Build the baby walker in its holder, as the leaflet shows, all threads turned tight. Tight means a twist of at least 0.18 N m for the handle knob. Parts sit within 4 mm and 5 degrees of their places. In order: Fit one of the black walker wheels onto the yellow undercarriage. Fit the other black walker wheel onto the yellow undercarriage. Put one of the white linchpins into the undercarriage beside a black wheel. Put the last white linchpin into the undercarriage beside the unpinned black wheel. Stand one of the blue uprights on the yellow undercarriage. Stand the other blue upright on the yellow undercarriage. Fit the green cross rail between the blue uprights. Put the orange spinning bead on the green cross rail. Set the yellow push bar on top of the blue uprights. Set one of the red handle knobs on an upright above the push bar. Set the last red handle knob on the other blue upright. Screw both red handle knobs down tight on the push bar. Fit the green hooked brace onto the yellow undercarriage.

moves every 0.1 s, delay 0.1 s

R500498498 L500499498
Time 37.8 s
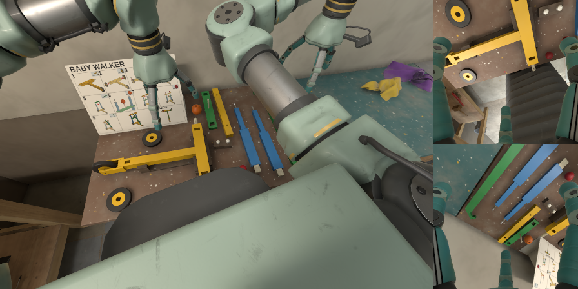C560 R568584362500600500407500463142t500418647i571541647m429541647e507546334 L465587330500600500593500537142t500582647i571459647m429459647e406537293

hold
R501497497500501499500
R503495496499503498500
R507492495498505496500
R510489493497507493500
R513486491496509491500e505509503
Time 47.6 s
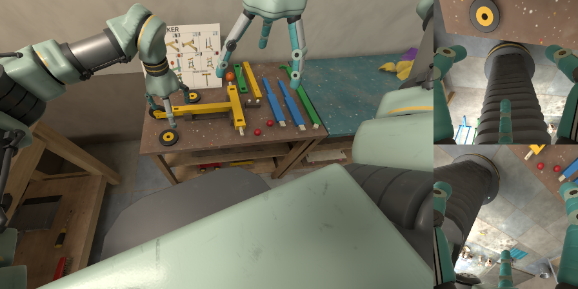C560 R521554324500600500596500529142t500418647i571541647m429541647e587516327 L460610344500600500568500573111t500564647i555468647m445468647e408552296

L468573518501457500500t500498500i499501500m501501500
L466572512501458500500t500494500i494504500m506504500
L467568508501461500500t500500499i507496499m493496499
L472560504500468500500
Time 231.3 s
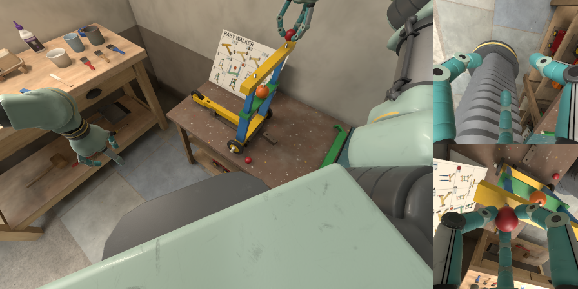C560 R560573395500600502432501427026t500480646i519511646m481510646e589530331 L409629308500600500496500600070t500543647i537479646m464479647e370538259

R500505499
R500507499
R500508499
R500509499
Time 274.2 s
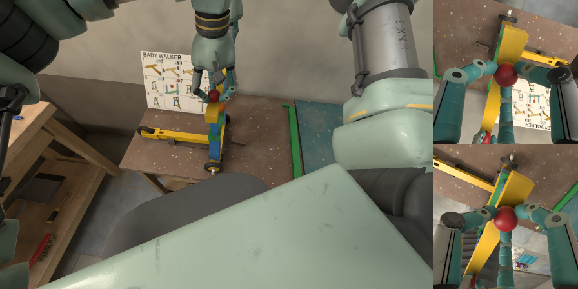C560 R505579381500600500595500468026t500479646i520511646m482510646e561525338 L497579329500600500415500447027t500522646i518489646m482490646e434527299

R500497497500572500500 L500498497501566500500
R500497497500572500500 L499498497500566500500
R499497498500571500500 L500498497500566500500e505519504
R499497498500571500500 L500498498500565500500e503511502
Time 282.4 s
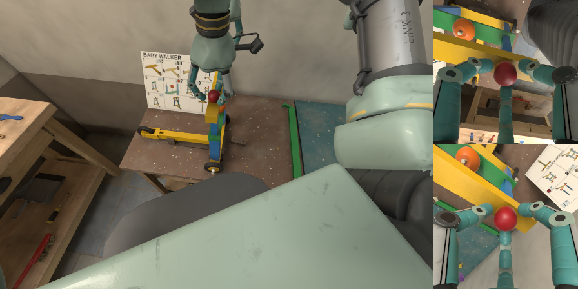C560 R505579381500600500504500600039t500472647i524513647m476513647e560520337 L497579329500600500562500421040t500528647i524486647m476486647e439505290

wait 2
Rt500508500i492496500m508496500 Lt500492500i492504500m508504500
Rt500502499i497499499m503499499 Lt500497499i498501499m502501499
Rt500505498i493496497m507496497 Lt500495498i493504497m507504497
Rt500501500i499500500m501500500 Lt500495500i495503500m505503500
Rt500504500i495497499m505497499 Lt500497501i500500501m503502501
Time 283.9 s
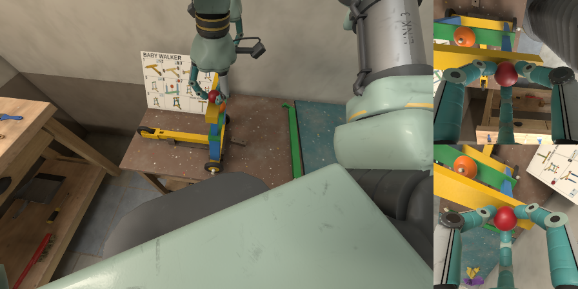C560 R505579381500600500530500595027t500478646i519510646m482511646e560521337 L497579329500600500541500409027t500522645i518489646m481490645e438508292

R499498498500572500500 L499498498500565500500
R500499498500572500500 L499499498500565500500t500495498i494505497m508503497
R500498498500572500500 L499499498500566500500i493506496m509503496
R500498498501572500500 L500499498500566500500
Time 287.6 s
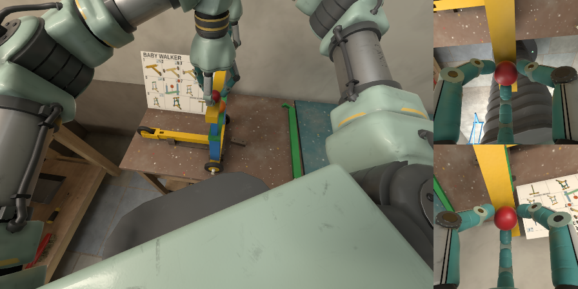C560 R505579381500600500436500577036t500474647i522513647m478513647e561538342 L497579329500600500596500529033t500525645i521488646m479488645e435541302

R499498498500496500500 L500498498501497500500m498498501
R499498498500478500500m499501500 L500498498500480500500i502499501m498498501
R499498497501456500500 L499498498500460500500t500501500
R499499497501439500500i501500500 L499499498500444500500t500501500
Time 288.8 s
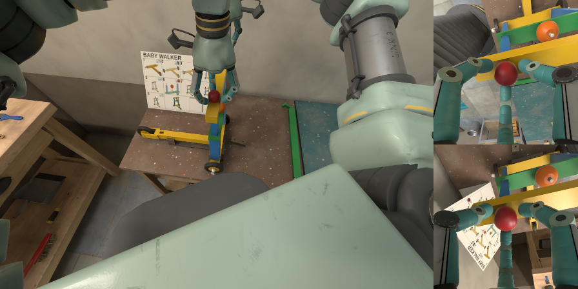C560 R505579381500600500428499431040t500472647i524514647m476514647e562531340 L497579329500600500478500597039t500528646i524486647m476486647e434521297

R499499498501428500500 L499499498500435500500
R499499498501428500500 L499499498500435500500
R500499498501429500500 L499499498500435500500
R500498498500429500500e496497500 L500498499500435500500e511481490
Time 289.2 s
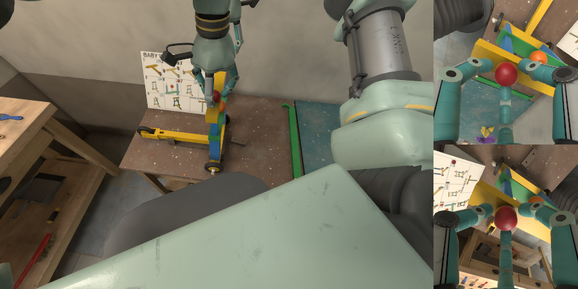C560 R505579381500600500499500400040t500472647i524514647m476514647e562528339 L497579329500600500419500558039t500528646i524486647m476486647e436512294

R500498498500429500500 L500498499500435500500e507490495
R499499498500428500500 L499498499500435500500e504497498
R499499498500428500500 L499499498500434500500e501502501
R499498498500428500500 L499499498500434500500e500504502
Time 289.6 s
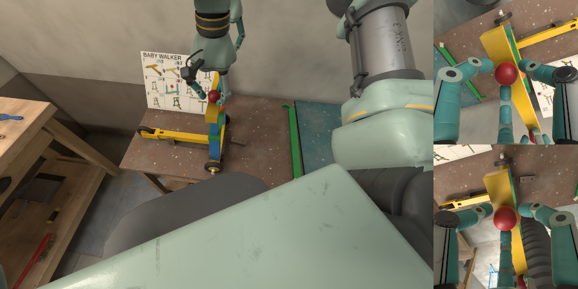C560 R505579381500600500570500429040t500472647i524514647m476514647e561526339 L497578329500600500401500490039t500528646i524486647m476486647e439506291

R500498498500428500500 L499499498500434500500e501502501
R500498498500428500500 L499499498500435500500e501502501
R500499498500428500500 L499499498500435500500e500503502
R499498498500428500500 L500499498500435500500e500503502
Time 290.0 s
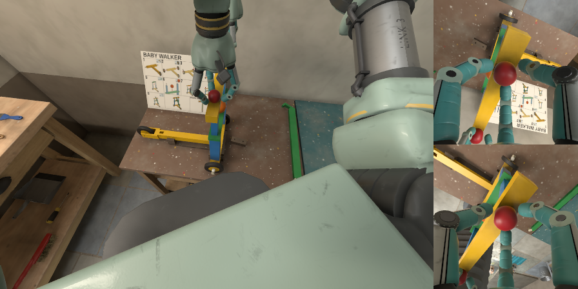C560 R505579381500600500600500500040t500472647i524514647m476514647e561524338 L497579329500600500433500426039t500528646i524486647m476486647e439506291

R499498498500428501500 L500498498500434500500e500503502
R499498498500428501500 L499499498500434500500e500503502
R500499498500429500500 L499499498500434500500e500504502
R500499498501429500500 L499499498500434500500e501503502
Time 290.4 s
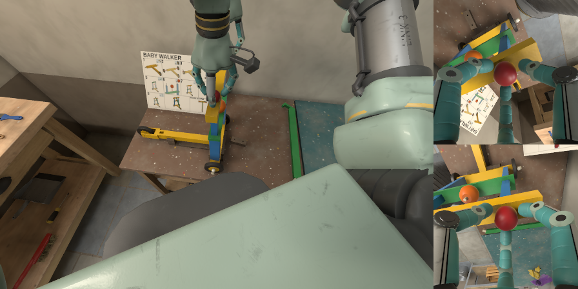C560 R505579381500600500570500571040t500472647i524514647m476514647e561522338 L497579329500600500499500400039t500528646i524486647m476486647e439506291

R499498498500432500500 L499498498500438500500e501502501
R499498498500450500500 L499498498500454500500
R499498498500471500500
hold
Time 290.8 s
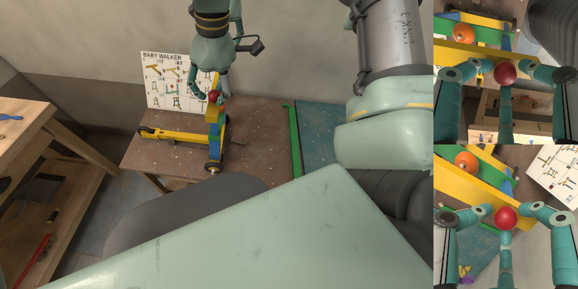C560 R505579381500600500509500600040t500472647i524514647m476514647e561521337 L497578329500600499558499419039t500528646i524486647m476486647e439505290

hold
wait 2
Rt500508500i493496500m507496500 Lt500492500i492505500m507504500
Rt500512500i490494500m510494500 Lt500489500i490506500m510506500
Rt500502499i498499499m502499499 Lt500494500i495503499m505503500
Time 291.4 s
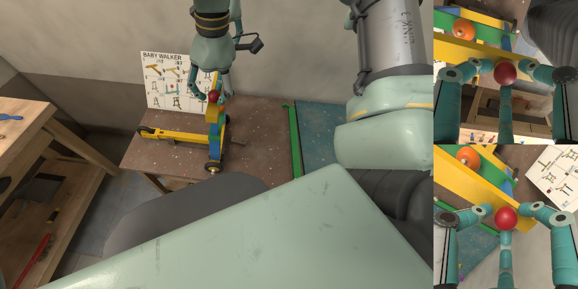C560 R505579381500600500504500600037t500473647i523513647m477513647e561520337 L497578329500600500561499421037t500526646i523487647m477487647e439505290

Rt500503498i494497497m505497497 Lt500499499i495503497m504502498
Rt500506497i491495495m509494495 Lt500496497i492505495m507504496
Rt500508497i489494495m511493495 Lm506504496
R500498498500512500500m510494496 L500499498501511500500i493504497
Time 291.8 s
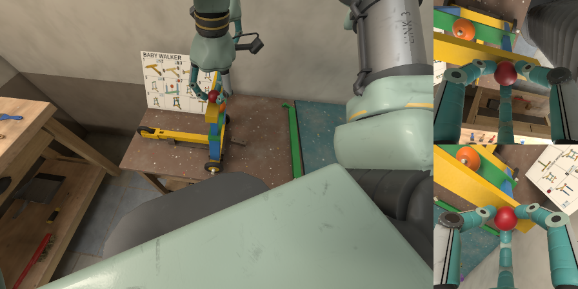C560 R505579381500600500504500600027t500478646i519511646m481511646e561521337 L497578329500600500561499421028t500522646i519489647m481489647e439505290

R500498498500533500500 L500498498501530500500
R500498498500554500500i491495496 L500498498501549500500i494504497m506502497
R499498498500566500500 L499498498500560500500e488533516
R499498498500570500500 L499498498500564500500
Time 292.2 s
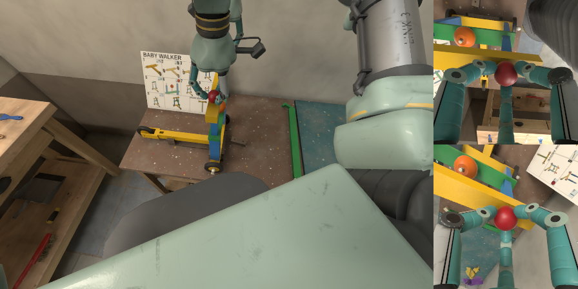C560 R505579381500600500530500595027t500478646i519510646m482511646e561521337 L497579329500600500540500409028t500522646i518489646m481490646e438508292

R499498498500572500500 L499498498500565500500
R500498498500572500500 L499498498500565500500i493506496m508503497
R500498498501572500500 L499498498500565500500
R500498498501572499500 L499498498500565500500t500494498i492506496m509504497
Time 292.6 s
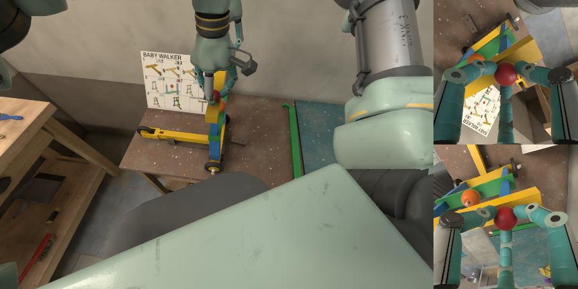C560 R505579381500600499588501547027t500478646i519509646m482511646e561522337 L497579329500600500471500404028t500522646i519489646m481489646e435518296

R499498497500572499500i490497496m508493496 L499498498500565500500t500493497i491507495m510504496e498535511
R499498497500572500500 L500498498501566500500
R499498498500572500500 L500498498501566500500
R500498498500572500500 L500498498501565500500
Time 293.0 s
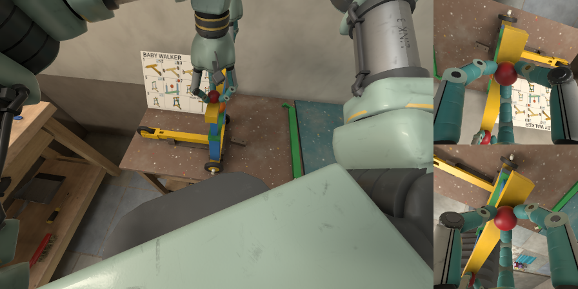C560 R505579381500600500595500470026t500478646i519510646m482511646e561524338 L497579329500600500415500448027t500522646i519489646m482489646e433528299

R500498498500572500500 L500498498500565500500e505531507
R499498497500572500500 L499498498500565500500
R499498497500572500500 L499498498500566500500e504521504
R499498497500572499500 L499498498500565500500e504508502
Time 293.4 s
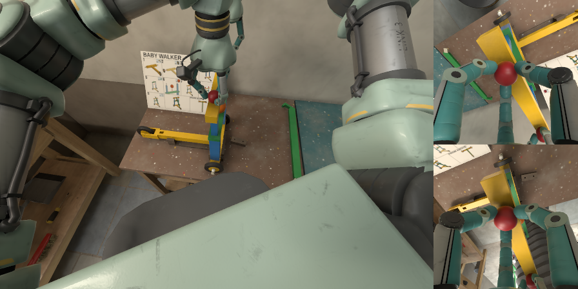C560 R505579381500600500545500411027t500478646i519510646m482511646e562526338 L497579329500600500402500517027t500522646i519489646m482489646e435537302

R499498498500572499500 L499498498500565500500e503502501
R499498498500572499500t500507497m508492495e495513504 L500498497500565500500e501500500
R499498498500572500500 L499498498501566500500e502502501
R500498498500572500500 L499498498501566500500e502503501
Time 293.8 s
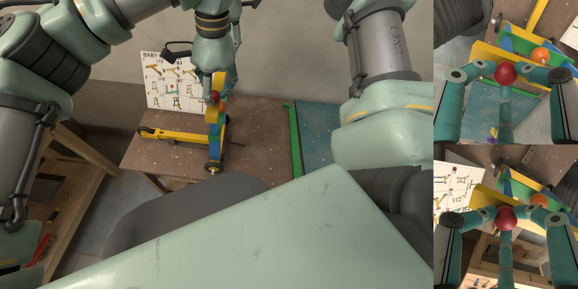C560 R505579381500600500468500405026t500478646i519510646m482511646e562528339 L497579329500600499438501578027t500522646i519489646m482489646e435539302

R500498498500572500500 L499498498501566500500e502503501
R499498497500572500500 L499498498500566500500e501501500
R499497497500572500500 L500498497500566500500e501500500
R499498497500572500500 L499497498500566500500e501501500
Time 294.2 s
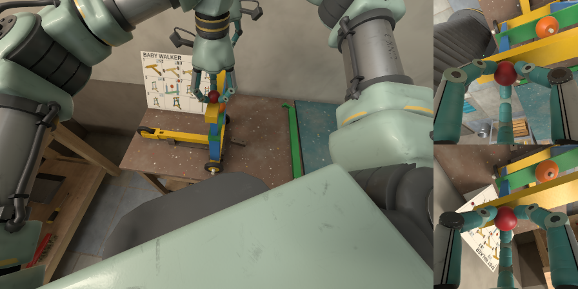C560 R505579381500600500410500456026t500479646i518510646m481511646e562533340 L497579329500600500506500600027t500522646i519490646m482489646e435539302

R500498498500572500500 L499497498500565500500i491506496m509505496e500502500
R500498498500572500500 L499498498500565500500e502504501
R499497498500572500500 L500497498500565500500e501501500
R499497498500560500500 L500498498500555500500
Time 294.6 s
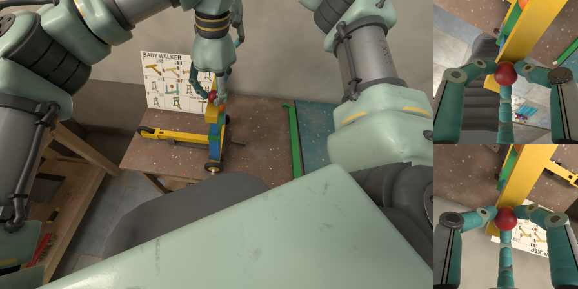C560 R505579381500600500406500534026t500479646i518510646m481510646e561536341 L497579329500600500570500571027t500522646i519489646m482489646e435539302

R499497498500539500500 L500497498500536499500
hold
hold
L498498498501501500500
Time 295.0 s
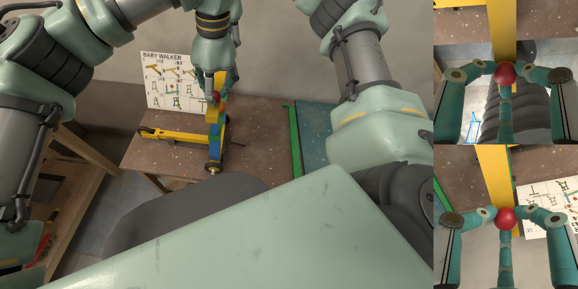C560 R505579381500600500436500577026t500479646i518510646m481510646e561538341 L497579329500600499595500530027t500522646i519489646m482489646e435540302

hold
hold
hold
Lt500495498i493506497m507504497
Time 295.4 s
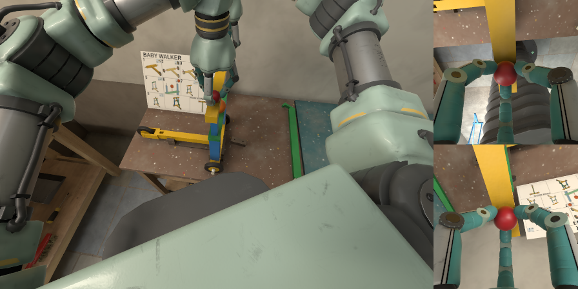C560 R505579381500600500437500577026t500479646i518510646m481510646e561538341 L497579329500600500596500529028t500522646i519490646m481490646e435540302

Lt500496498i495505497m505503497
R499496497
Li494504497
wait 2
Rt500504499i495498498m505496498 Lt500498499i497502499m503501499
Rt500499500i500499500m501500500 Lt500501500i500501500m501500500
R500497498t500498500i501501500m499501500 Lt500502500i501499500m499499500
Rt500497500i502501500m498501500 Lt500503500i503499500m498499500
Rt500497500i503502500m497502500 L500498498i503499500m497498500
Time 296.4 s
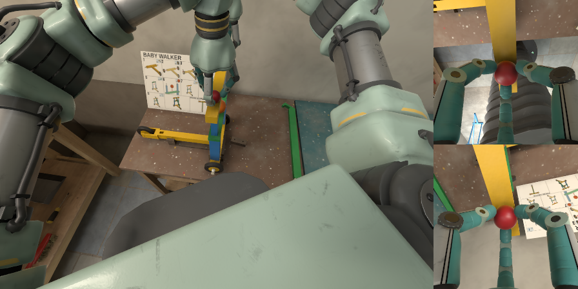C560 R505578381500600500437500577030t500477646i520511646m480511647e561538342 L497579329500600500596500529031t500524646i520489647m480489646e435540302

Li502499500m498499500
Ri503502500m498501500 Lt500501500i503498500m498498500
Rt500499500m498501500 Lt500501501m498499501
R499499498500489500500t500499500 L499499498500489500500t500501501
R499499498500468500500t500498500i501501500 L499498498500470500500m499499500
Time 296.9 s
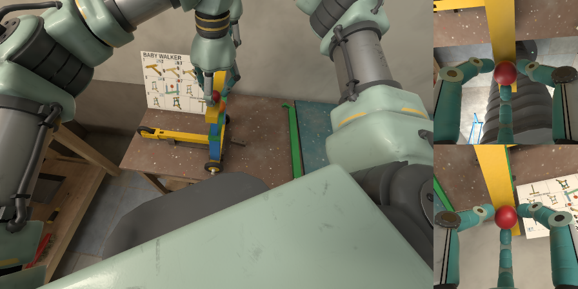C560 R505578381500600500437500577036t500474646i523513646m477513647e561538342 L497579329500600500596500529037t500527646i523487647m477487646e435540302

R499498498500447500500 L499498498500451500500t500501500i500499500m499499500
R499498498500434500500 L499498498500440500500
R500498498500430500500 L499499498500436500500
R500498498501429500500 L499499498500435500500
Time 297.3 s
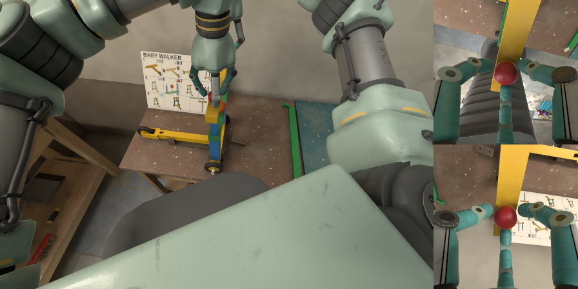C560 R505578381500600499409500542039t500472646i524514646m476514647e561536341 L497579329500600500576500566039t500528647i524486647m476486647e434535301

R500498498500429500500 L499498498500435500500
R499498498500429500500 L499498499500434500500
R499499498500429500500 L499498499500435500500
R499499498500429500500 L499498499500434500500
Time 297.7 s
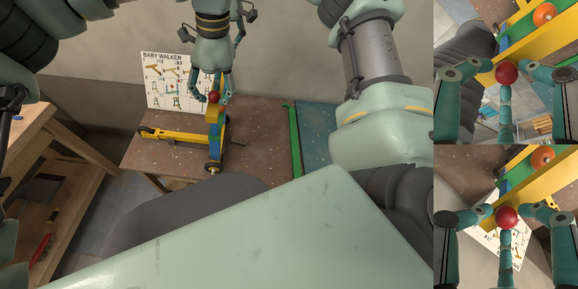C560 R505578381500600500406500466039t500472646i524514646m476514647e561532340 L497579329500600500513500599040t500528647i524486647m476486647e434525298

R499499497500429500500 L499498498500435500500
R500498497500429500500 L500498498500435500500
R499498498500429500500 L500499498501435500500
R500498498500429500500 L500499498501435500500e512472487
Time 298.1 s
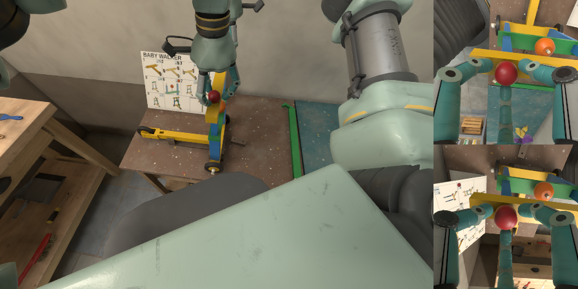C560 R505578381500600500458500409039t500472646i524514646m476514647e561529339 L497579329500600499444500583040t500528647i524486647m476486647e436515295

R499498498500429501500 L499499498500434500500e510479490
R500498498500429501500 L499498498500434500500e508486493
R500499498500428501500 L499498498500435499500e503496498
R500499499501428500500 L499498499500435500500e501502501
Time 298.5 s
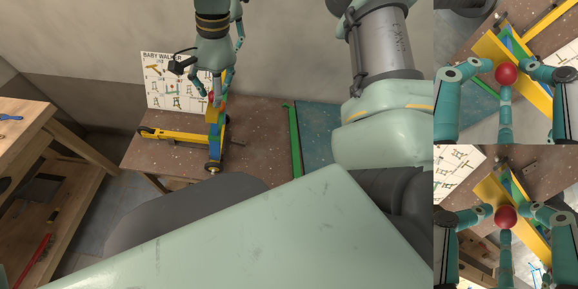C560 R505578381500600499534499406039t500472646i524514646m476514647e561526339 L497579329500600500403500525040t500528647i524486647m476486647e439507291

R499499498501428500500 L499499499500435500500e501502501
R499498498501429500500 L499499498500434500500e501503502
R499498498500429500500 L499499498500434500500e501503502
R500498498500429500500 L500499498500434500500e500504502
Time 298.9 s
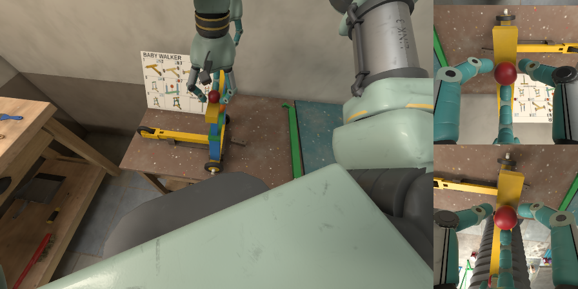C560 R505579381500600500591500459039t500472646i524514646m476514647e561524338 L497579329500600500411500454040t500528647i524486647m476486647e439506291

R500498498500429500500 L499499498500435500500e501503502
R500499498500429500500 L499499498500435500500e500503502
R499499498500429500500 L499499498500435500500e500504502
R499498498500429500500 L499498498500434500500e500502501
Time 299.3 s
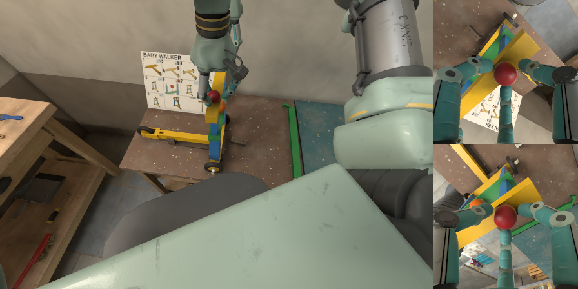C560 R505578381500600500594500535039t500472646i524514646m476514647e561522338 L497579329500600500464500407040t500528647i524486647m476486647e439506291

R499498498500429500500 L499499498500434500500e500503501
R499498498500429500500 L499498498500434500500e500503502
R499498498500440500500 L500499498500445500500e499505503
R499499498500461500500 L500498498500465500500
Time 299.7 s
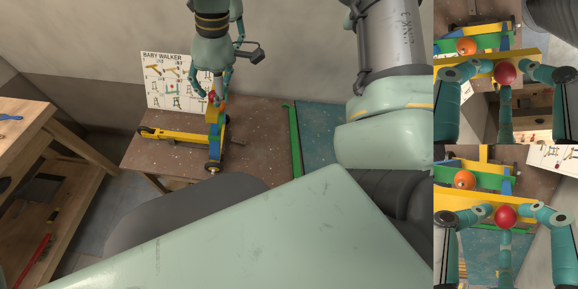C560 R505578381500600500541500591039t500472646i524514646m476514647e561520337 L497579329500600500535500406040t500528647i524486647m476486647e439506291

hold
R500499498 L499499499501495500500
hold
L499499498
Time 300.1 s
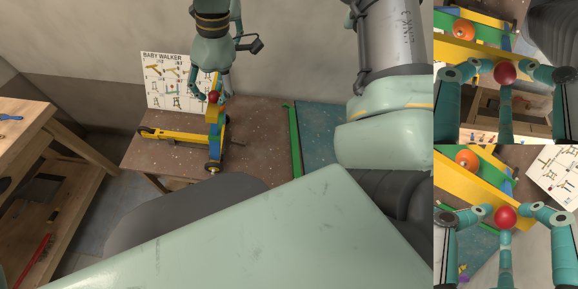C560 R505579381500600500509500600039t500472646i524514646m476514647e560520337 L497579329500600499562499421040t500528647i524486647m476486647e439506291

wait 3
R499499498
hold
hold
Rt500507500i493496500m507496500 Lt500492500i493504500m507504500
Rt500511500i490494500m510494500 Lt500497500i498501500m502501500
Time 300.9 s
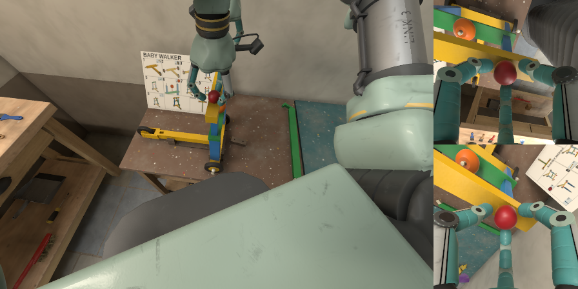C560 R505579381500600500509500600039t500472646i524514646m476514647e560520337 L497579329500600500562500421040t500528647i524486647m476486647e439506291

Rt500511500m509495500 Lt500495499i494504498m506504498
Rt500501499i497498498m504498498 Lt500495500i495503500m505503500
Rt500504497i493496495m508495495 Lt500496500i501500500m504502500
Rt500507496i489494494m511493493 Lt500500499i499501500m501500500
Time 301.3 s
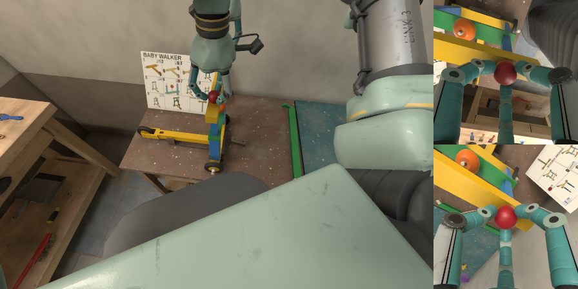C560 R505578381500600500509500600028t500478647i519511648m481511648e560520337 L497579329500600500562500421029t500522646i520488646m481489646e439506291

Ri490495495 Lt500497498i494504497m505503497
Rt500507497m510495495 Lt500494497i489506495m508505495
R499498498500511500500 L499499498500512500500t500495498i492504496m506504497
R500498498500532500500 L500499498500533500500
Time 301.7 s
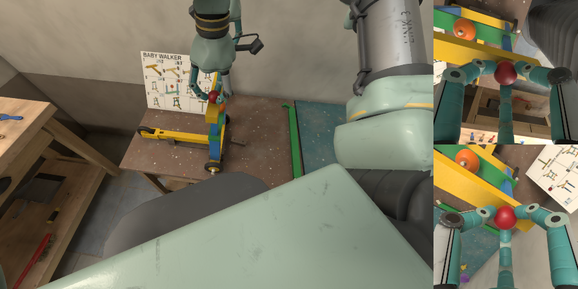C560 R505579381500600500509500600027t500478646i519511646m482511646e560520337 L497579329500600500562500421028t500522646i519489646m482489646e439506291

R500498498501553500500 L499498498500553500500
R500498498501566500500 L499498498500565500500i494504497m507502497
R499498498500570500500 L499498498500569500500
R499498498500571500500 L499498498500570500500t500495498i494506497m509503497e492538515
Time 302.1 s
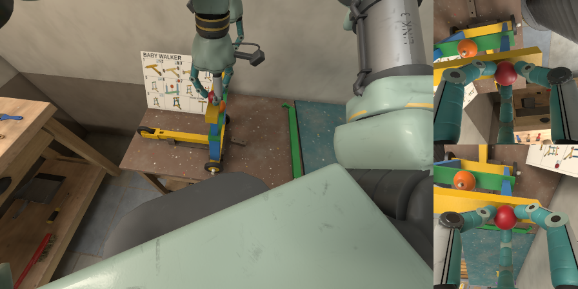C560 R505579381500600500559500581027t500478646i519510646m482511646e561521337 L497579329500600500512500401027t500522646i518488646m481490646e436512293

R499498498500571500500m509493495 L499498498500571500500t500494497i493506496m510503496
R500498498500571500500 L499498498500571500500t500493497i491507496m511504495
R500498497500571500500 L499498498500571500500
R500498498500571500500 L500498498501571500500e501536511
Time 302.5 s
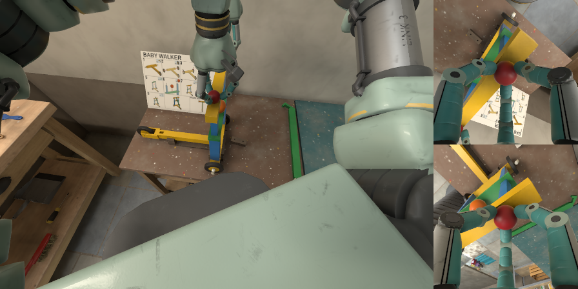C560 R505579381500600500599500516027t500478646i519510646m482511646e561522337 L497579329500600499438500422027t500521646i519489646m481490646e434523298

R500498497500571499500 L500498498501571500500m510504496
R499498497500571500500e496511505 L500498498500571500500
R499498498500571500500 L499498498500571500500
R499498498500572500500 L499498498500571500500e507525506
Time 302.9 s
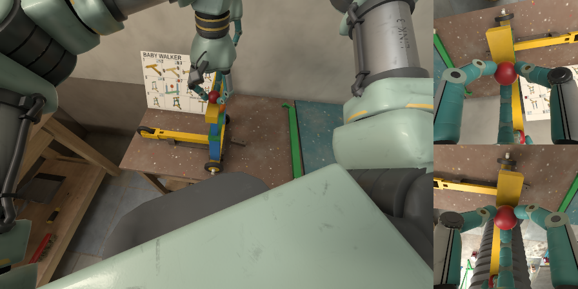C560 R505579381500600500581500441027t500478646i519510646m482511646e561524338 L497579329500600500401500489027t500521646i519489646m481490646e434533301

R500498498500572500500 L500498498500571500500e504516503
R499498497500572499500 L500498498500571500500e502507501
R499498497500571499500 L499498498500571500500e500503500
R499498497500571500500 L499498498500571500500e500503500
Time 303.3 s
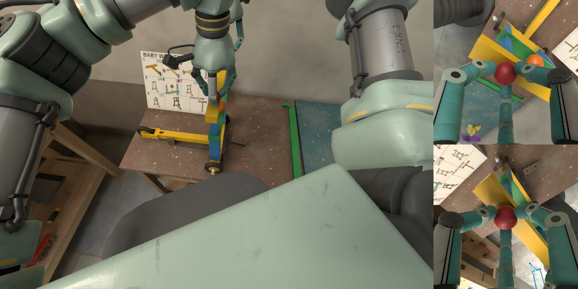C560 R505579381500600500515500401027t500478646i519510646m482511646e562527339 L497579329500600500422500562027t500521646i519489646m481490646e435539302

R499498498500571500500 L499498498501571500500e500501500
R499498498500571500500 L499498498501571500500e500501500
R499498498500571500500 L500498498500571500500e501502500
R499498498500571500500i489498496m507492496 L499498498500571500500e502504501
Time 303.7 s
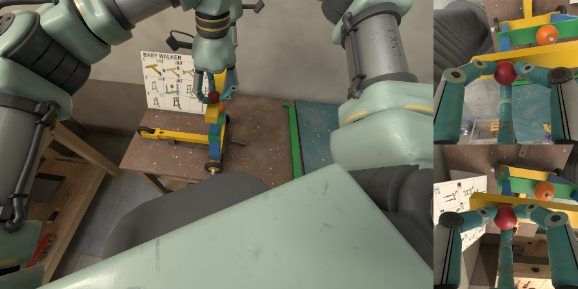C560 R505579381500600500441500419027t500478646i520509646m483512646e562530340 L497579329500600500488500599027t500521646i519489646m481490646e435539302

R500498498500571500500 L500498498500571500500e500504500
R500498498500572500500 L500498498500571499500e502503501
R500498498500572500500i488500496m505490496 L500498498500571499500e500501500
R499498498500572500500 L499498498500571500500e500502500
